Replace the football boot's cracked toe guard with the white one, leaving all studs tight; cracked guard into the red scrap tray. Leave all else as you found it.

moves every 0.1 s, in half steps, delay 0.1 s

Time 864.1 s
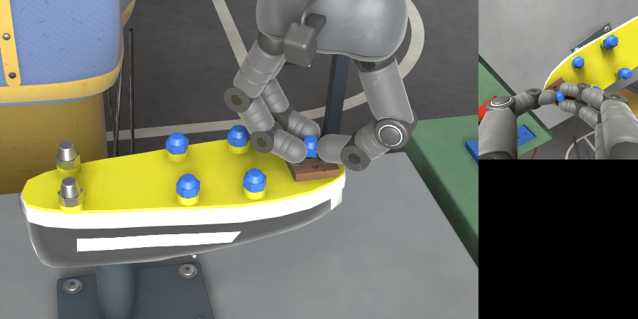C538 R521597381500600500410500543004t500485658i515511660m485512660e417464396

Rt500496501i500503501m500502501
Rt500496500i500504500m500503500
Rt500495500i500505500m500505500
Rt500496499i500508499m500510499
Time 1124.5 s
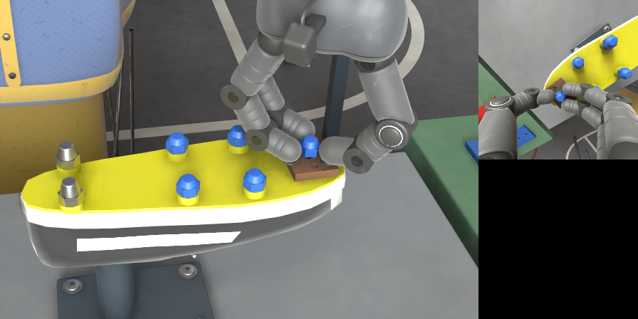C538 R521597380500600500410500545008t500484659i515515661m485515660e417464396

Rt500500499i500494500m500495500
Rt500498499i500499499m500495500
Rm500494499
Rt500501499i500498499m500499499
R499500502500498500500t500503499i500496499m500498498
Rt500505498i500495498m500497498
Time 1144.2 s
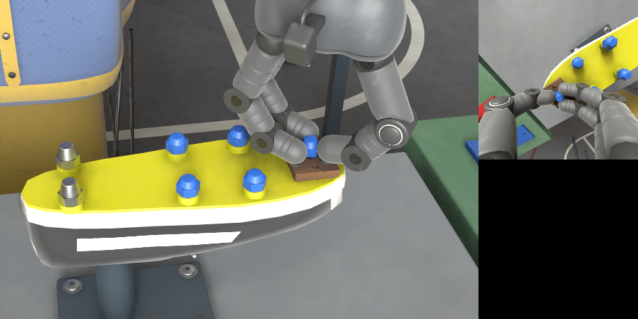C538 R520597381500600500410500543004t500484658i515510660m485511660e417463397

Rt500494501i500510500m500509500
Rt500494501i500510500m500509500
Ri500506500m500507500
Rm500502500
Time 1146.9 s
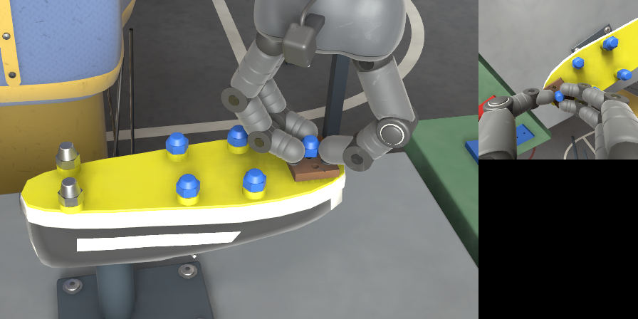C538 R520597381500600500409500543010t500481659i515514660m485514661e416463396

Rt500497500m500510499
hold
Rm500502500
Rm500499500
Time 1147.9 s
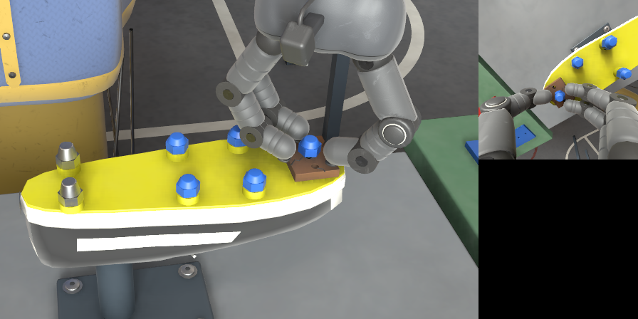C538 R520597381500600500410500544018t500479659i515519660m485520660e416464396

Rt500503500i500495500m500495500
R500498503t500503500m500495500
Rt500503500i500496500m500495500
Rt500498500i500495500m500495500
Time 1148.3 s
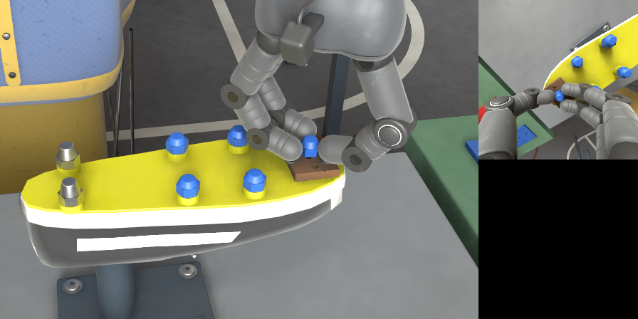C538 R521597381500600500411500545008t500484659i515514660m485514660e416464396

Rm500501500
R500498503500498500500i500495500m500501500
R502498501500496500500t500502499i500500499m500499499
R502498501500496500500t500504499i500499499m500496499
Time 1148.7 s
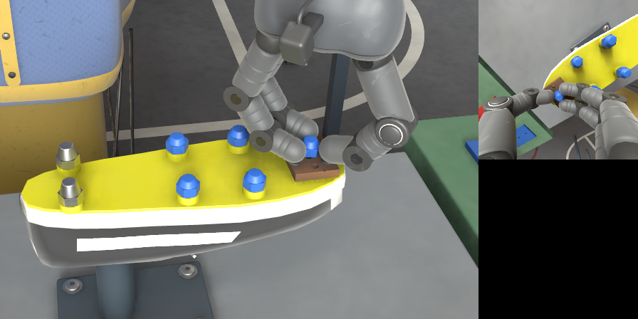C538 R520597381500600500410500545007t500482659i515511661m485512660e416464396

Rt500503499m500497499
R500498503499498502500t500499500i500503500m500502500
Rt500495500i500508500m500508500
Rt500494500i500509500m500509500
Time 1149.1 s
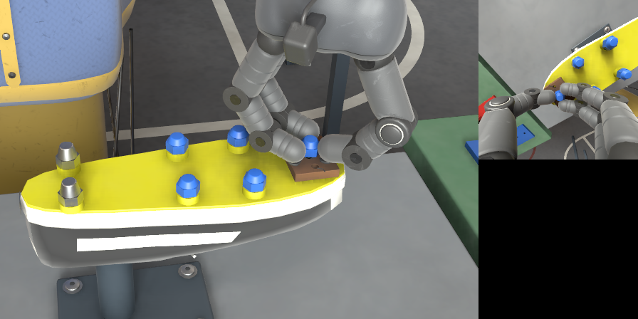C538 R521597381500600500410500543007t500483658i515513660m485512660e417464396

Ri500507500m500508500
Rm500504500
Ri500501500
hold
hold
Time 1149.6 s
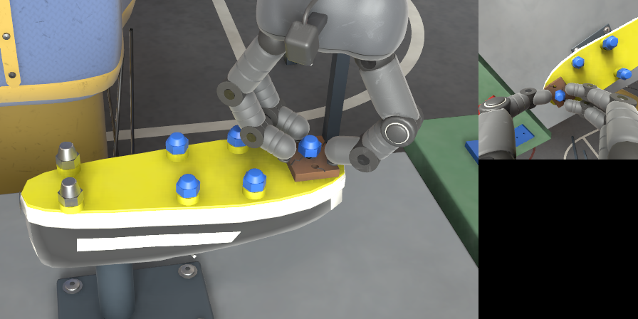C538 R521597381500600500410500543021t500478658i515521660m485521660e417463397

hold
R500498500498502499500
R498500499498504499500t500505500i500496500m500496500
R497500500500504500500i500495500m500495500
Rt500505500i500495500m500495500
Rt500503500i500495500m500495500
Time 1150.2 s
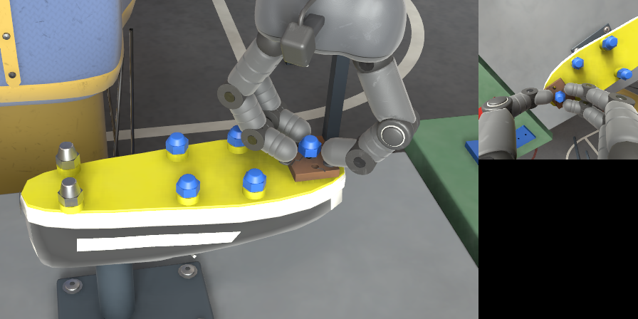C538 R520597380500600500411500545013t500482658i515517660m485517660e417464396

Rt500503500i500495500m500495500
Rt500503500i500495500m500495500
R500498503t500498500i500495500m500495500
Ri500495500m500494500
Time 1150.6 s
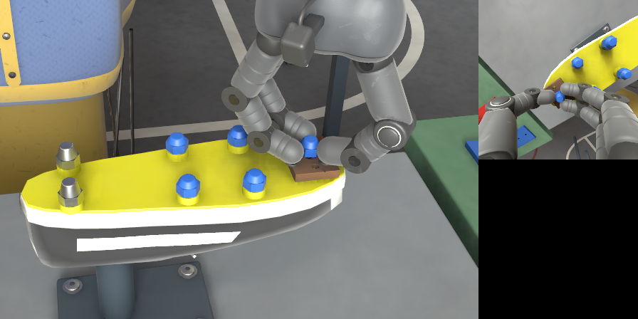C538 R520597380500600500411500545006t500484659i515512660m485513661e417464396

Ri500499500
R502498501500498500500t500502499i500499499m500499499
R502498501500496500500t500505498i500498498m500498498
Rt500505498i500497498m500498497
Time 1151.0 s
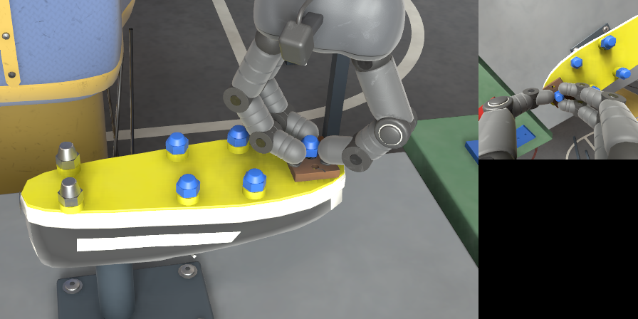C538 R520597381500600500410500544006t500482659i515510661m485511661e417464396

Rt500502499i500500499m500500498
Rt500497500i500506500m500505499
Rt500494501i500510500m500508500
Rt500494501i500510500m500508500
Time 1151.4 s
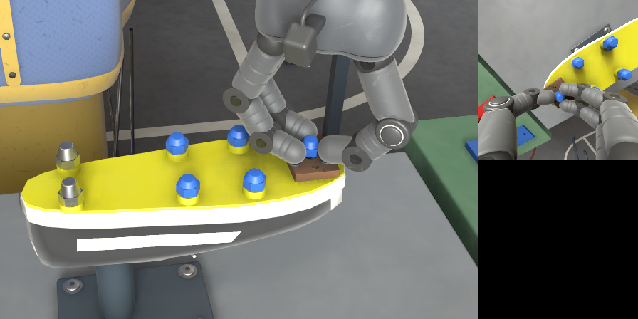C538 R521597381500600500410500543008t500483658i515513660m485514660e417464396

hold
Ri500503500
hold
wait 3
R500498503500502500500t500506500i500496500m500496500
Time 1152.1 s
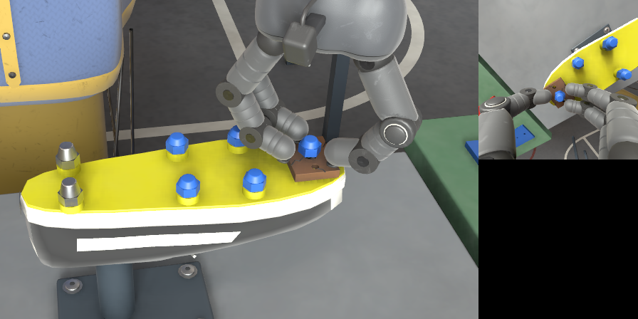C538 R520597381500600500410500543021t500478659i515521660m485521660e417463396

Ri500495500m500495500
R502498501500502500500t500506500i500495500m500495500
Rt500504500i500495500m500495500
Ri500495500m500495500
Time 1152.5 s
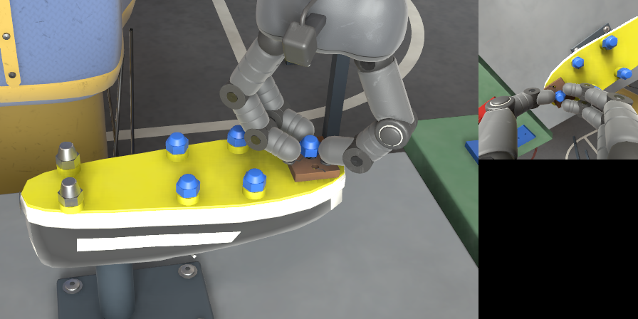C538 R521597380500600500410500544010t500484659i515516660m485516660e417464396

Rt500503500i500495500m500495500
Rt500498499i500495500m500495500
Ri500500499m500494500
Ri500501499m500494499
R500500503500498500500t500502499i500498499m500499498
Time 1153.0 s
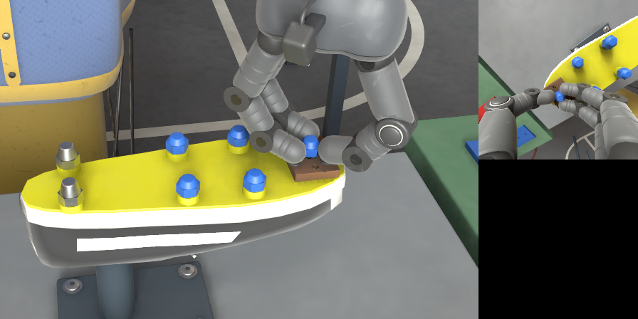C538 R521597381500600500410500544006t500483659i515512660m485511661e417464396

Rt500505499i500496499m500498498
R500498500500498500500t500505498m500498498
Rt500502499i500500499m500500499
Rt500496500i500505500m500505500
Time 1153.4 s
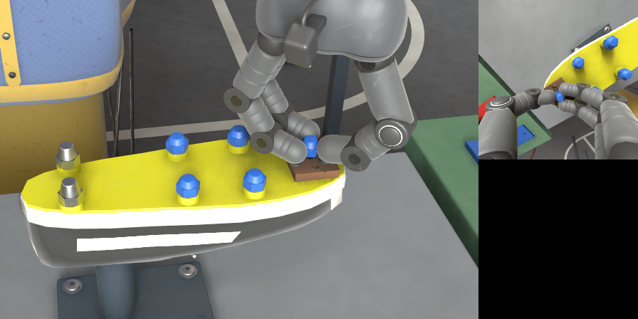C538 R521597381500600500410500543004t500485658i515511660m485511660e417464396

Rt500493500i500509500m500509500
Rt500493501i500509501m500509500
hold
Rt500499500i500502500m500502500
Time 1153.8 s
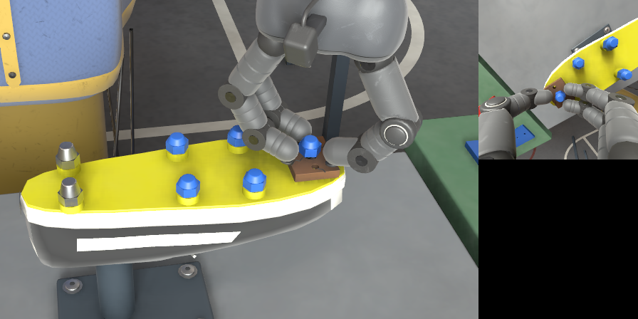C538 R521597380500600500410500543019t500478659i515519660m485520660e417464396

hold
hold
R500498503
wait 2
R500498503498502499500
R499498504498504499500t500505500i500496500m500496500
R499498504500504500500t500506500i500495500m500495500
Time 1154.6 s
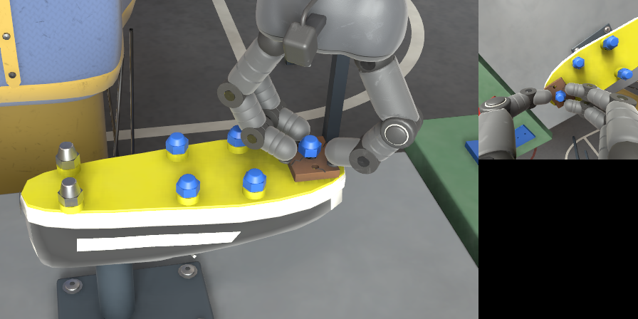C538 R521597381500600499410500544020t500478658i515520660m485521660e417464396

Ri500495500m500495500
Rt500503500i500495500m500495500
Rt500503500i500495500m500495500
Rt500498500i500495500m500495500
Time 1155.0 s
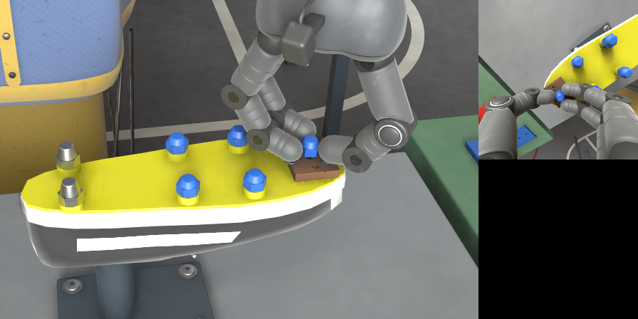C538 R521597381500600500411500545007t500484659i515514660m485514660e417464396

Ri500500499m500495500
Ri500501500m500495500
Rt500501499i500499499m500499499
R502498501500498500500t500504499i500496499m500499498
R500498500500496500500t500505498i500495498m500498498
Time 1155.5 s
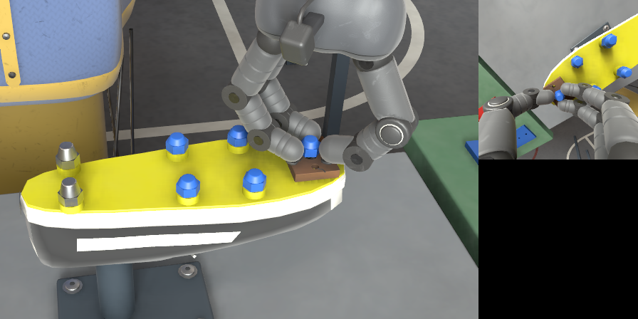C538 R521597381500600500411500545007t500483658i515513660m485510660e417464396

R500498500500496500500
Rt500500499i500500499m500501499
R500498503500498500500t500496500i500505500m500506500
Rt500494501i500509500m500509500
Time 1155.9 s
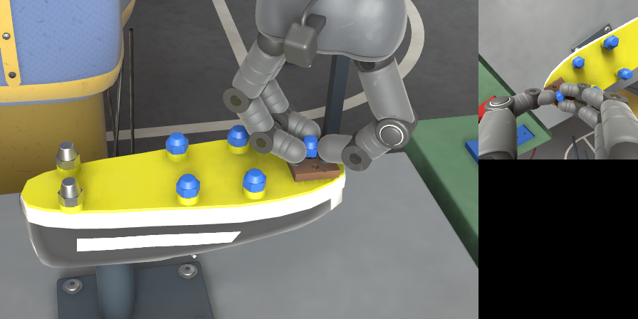C538 R521597381500600500410500543007t500484657i515513660m485512659e417464396

Rt500494501m500509500
Ri500506501
Ri500502500m500502500
hold
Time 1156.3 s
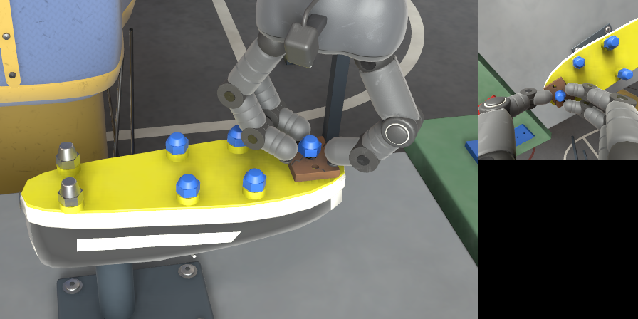C538 R521597381500600500409500542021t500478658i515521660m485521660e417464396

R499498502
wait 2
R499496502500504500500
R499496502500508500500t500505500i500496500m500496500
Rt500506500
Ri500496500m500496500
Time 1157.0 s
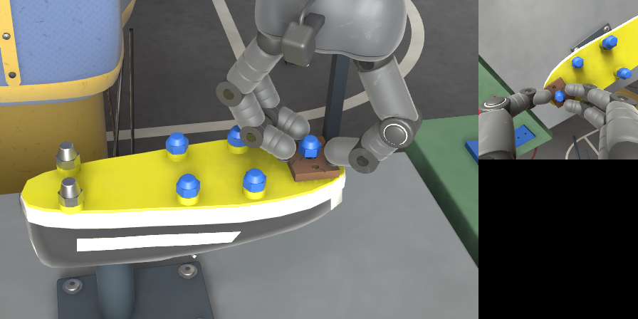C538 R520597381500600500411500545017t500480658i515519660m485519660e416464396

R499498502500502500500t500504500i500495500m500496500
Rt500503500m500496500
Rt500498500i500495500m500496500
R500498503i500495500m500496500
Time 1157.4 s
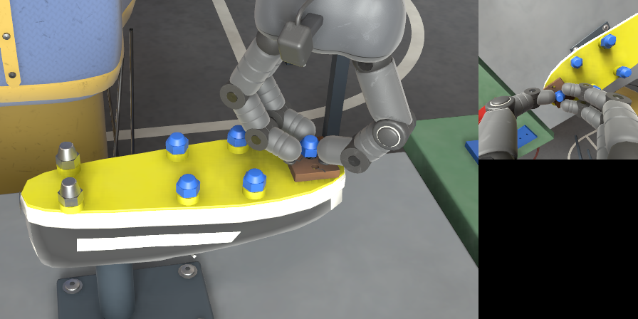C538 R520597380500600500411500546008t500484659i515514660m485514660e416464395

Ri500495500m500501500
R500498503500498500500i500495500
R502498501500496500500t500502500i500500499m500499500
R502498501500494500500t500504498i500499498m500497499
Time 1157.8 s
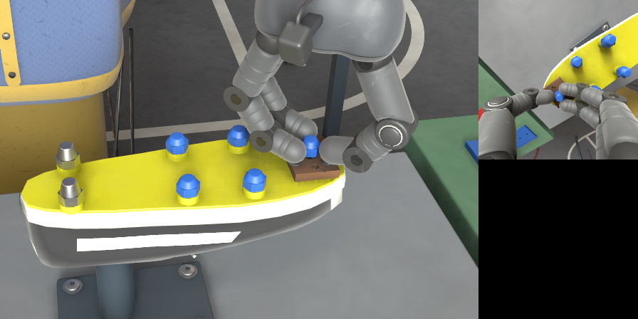C538 R520597381500600500411500546008t500482659i515510661m485514660e416464396

R500498503498494499500t500504498i500499498m500496499
Rt500501499i500501499m500499499
Rt500497500i500506500m500504500
Rt500494501i500510501m500508501
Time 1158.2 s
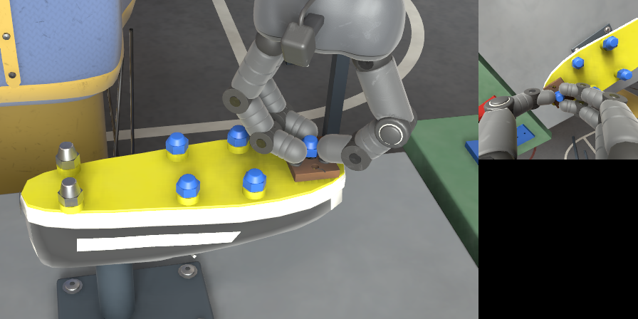C538 R520597381501600500410501543005t500484658i515511659m485512660e416464396

Ri500509501m500508501
Rm500505500
Ri500502500
hold
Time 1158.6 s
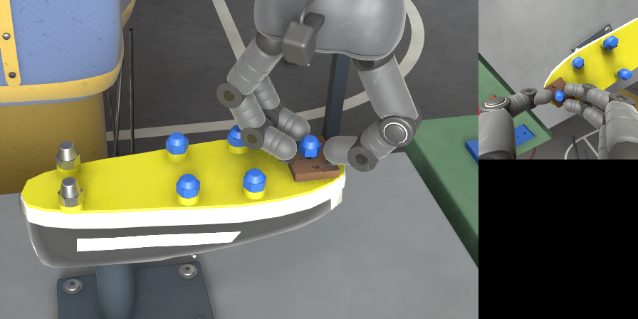C538 R521597381501600500410501543020t500478658i515520660m485520660e416464396

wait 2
R500498500500504500500
R500498500500506500500t500505500i500496500m500496500
Rt500506500i500495500m500495500e505500504
R500498503500502500500i500495500m500495500
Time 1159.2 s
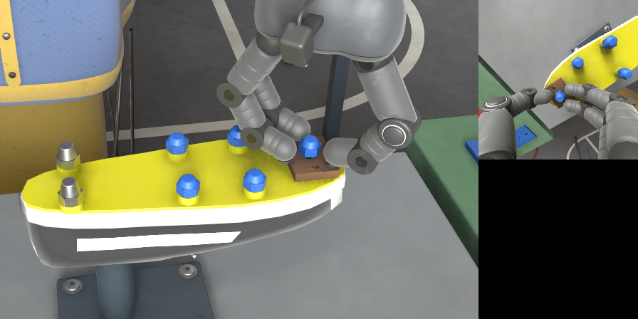C538 R521597380501600500411501545014t500482659i515518660m485518660e416464396

Rt500504500i500495500m500495500
Rt500503500i500495500m500495500
Rt500503500i500495500m500495500
Rt500498500i500495500m500495500
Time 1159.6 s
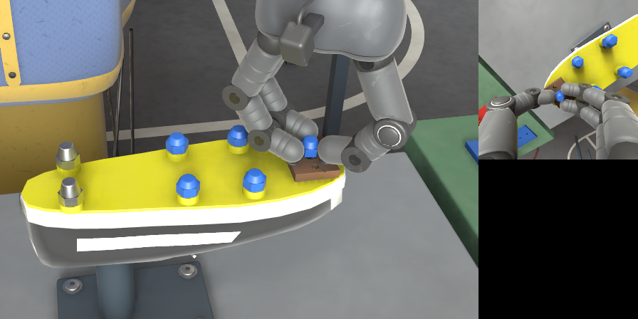C538 R521597380501600500411501546006t500485659i515513660m485514660e416463396

Ri500500499m500495500
Ri500501499m500494499
Rt500503499i500498499m500499499
R500498500499498502500t500505498i500496499m500498498
R500498500499496502500t500506497i500495498m500497497
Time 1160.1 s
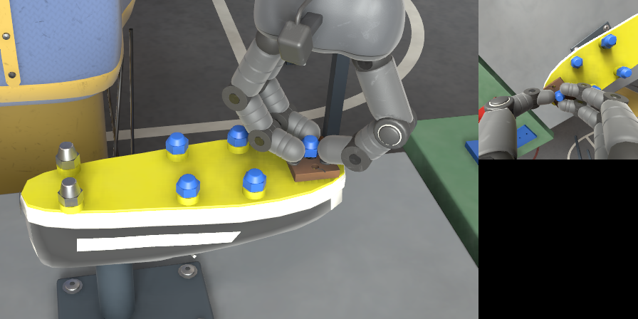C538 R520597381500600500411500545004t500484659i515511660m485511661e417463397

R500498503500496500500m500496497
R499498502500496500500t500502499i500498499m500498499
Rt500499500i500501500m500500501
Rt500498500i500502500m500502500
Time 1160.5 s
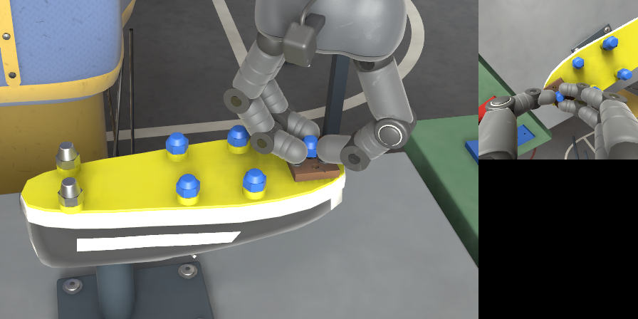C538 R521597381500600500410500543004t500485658i515510660m485511660e417463397

Rt500497500i500504500m500503500
Rt500496500i500505500m500505500
Rt500493500i500509500m500509500
Rt500496500i500507500m500509500
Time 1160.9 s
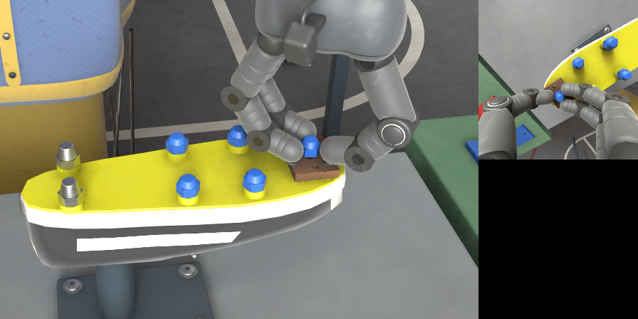C538 R521597380500600499410500543012t500481658i515515660m485515660e417463397

R500498503
Rm500501499
hold
Rm500499500
R500498503500502500500
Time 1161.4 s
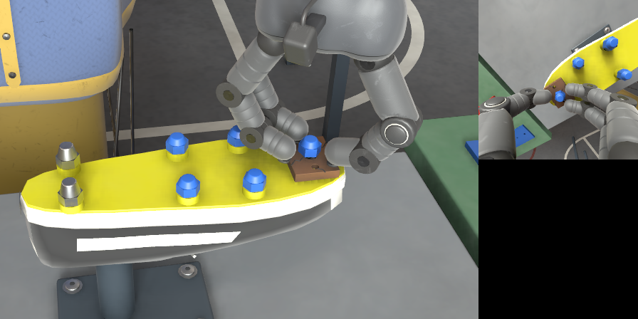C538 R521597380500600500410500543021t500478658i515521660m485521660e417463397

R500498503500506500500
R500498503500506500500t500505500i500495500m500495500
hold
R500498503500502500500m500495500
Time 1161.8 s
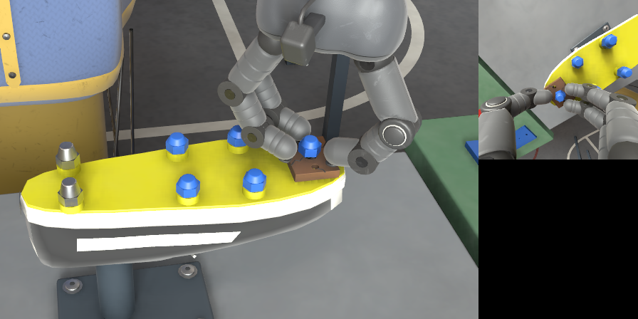C538 R521597381500600500411500546014t500481658i515517660m485518660e417463397

Rt500503500i500495500m500495500
Rt500503500i500495500m500495500
Rt500503500i500495500m500495500
Rt500504500i500501500m500495500
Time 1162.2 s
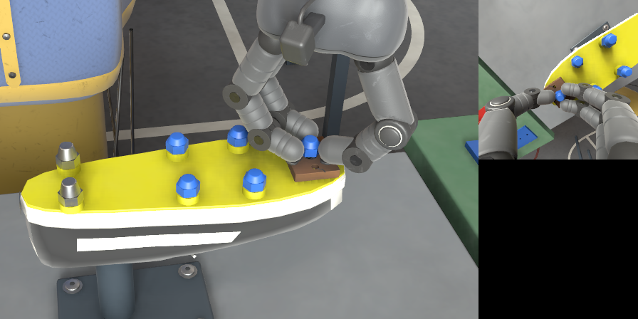C538 R521597381500600500411500546006t500485659i515513660m485512660e417464397

R499498502500498500500t500499500i500501500m500495500
R499498502500496500500t500500499i500499499m500499499
R500498503500496500500t500502498i500496498m500499498
R500498503500496500500t500504498m500498498
R499498502500496500500t500502499i500498499m500498499
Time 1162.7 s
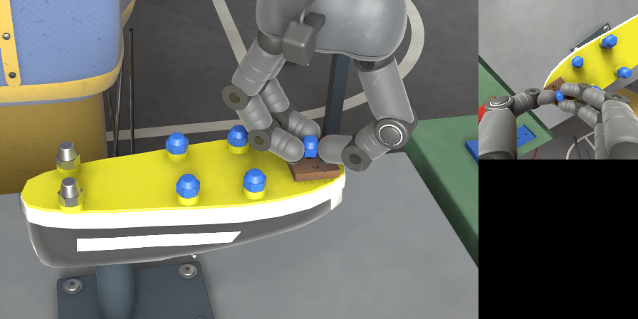C538 R521597381500600500410500544005t500485658i515513660m485511660e417463397

Rt500498500i500502500m500503500
Rt500494500i500507500m500508500
Rt500494500i500508500m500509500
Rt500495500m500508500
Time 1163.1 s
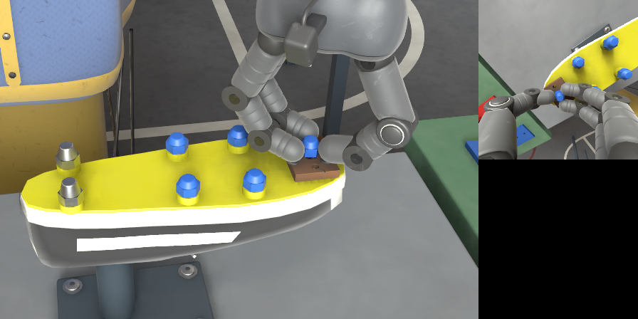C538 R521597381500600500410500543009t500483658i515515660m485514660e417463397

Rm500504500
Rm500501500
R500498503
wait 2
R499498502500504500500
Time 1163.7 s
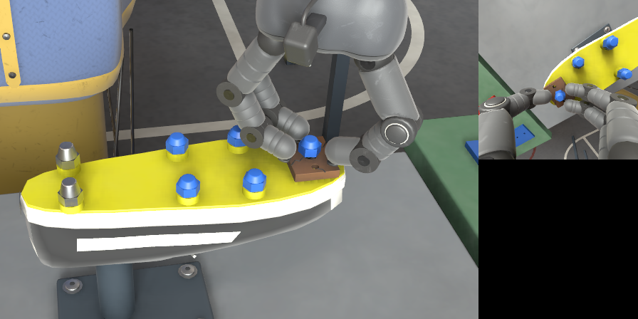C538 R521597381500600500410500543021t500478658i515521660m485521660e417463397

R500498500500506500500t500505500i500496500m500496500
R502498501500506500500m500495500
R500498503t500505500i500496500m500495500
Rt500503500i500496500m500495500
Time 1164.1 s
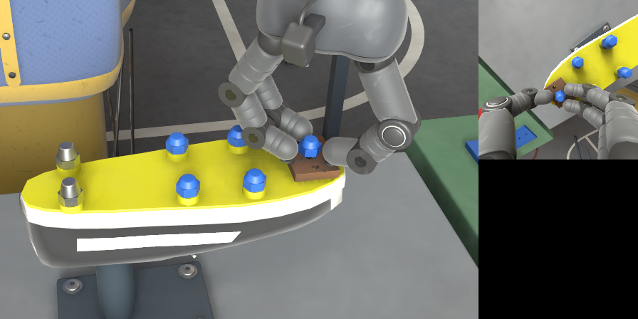C538 R521597381500600500411500546013t500482658i515517660m485517660e417464396

Rt500503500i500496500m500495500
Rt500503500i500496500m500495500
Rt500503500i500496500m500495500
Rt500498500i500495500m500495500
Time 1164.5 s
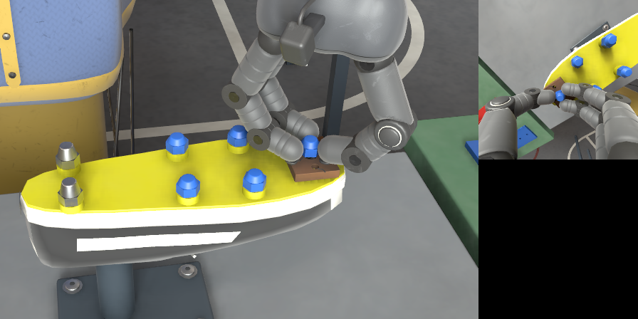C538 R521597381500600500411500546006t500485659i515513660m485512660e417464396

R500498503498498499500t500500499i500500499m500499499
R500498503498496499500t500502498i500499499m500499498
R502498501500494500500t500505498m500498498
Rt500504498i500498499
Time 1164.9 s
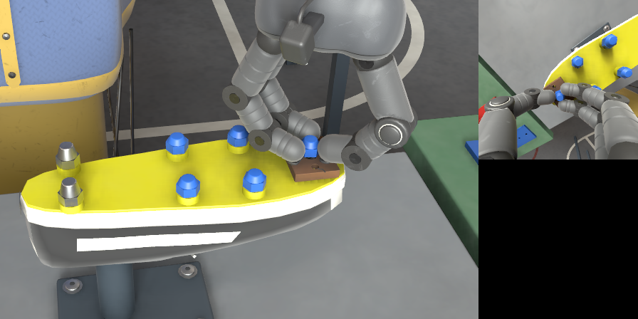C538 R521597381500600500410501545005t500484658i515513660m485511660e417463397

R499498502500496500500t500501500i500499500m500499500
Rt500497500i500501500m500501500
Rt500496500i500502500m500502500
Rt500495500i500504500m500504500
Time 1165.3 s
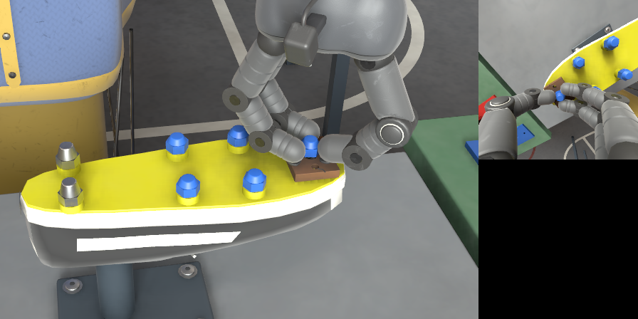C538 R521597381500600500409500542007t500483658i515513660m485512660e417463397

Rt500495500i500505500m500505500
Ri500506500m500509500
hold
Rm500504500
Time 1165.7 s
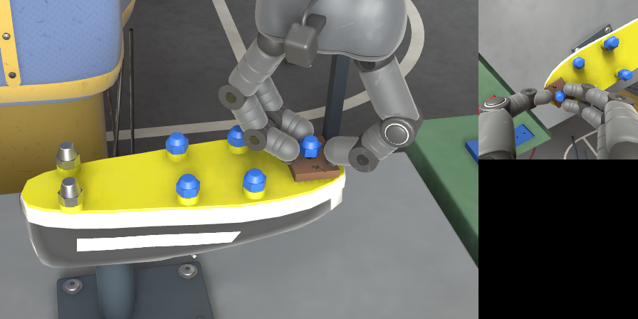C538 R521597381500600500409500542018t500479658i515519660m485519660e417463397

Rt500500501
Rt500500501
R500498503500502500500
R500496503500506500500
R499496502500508500500t500505500i500496500m500496500
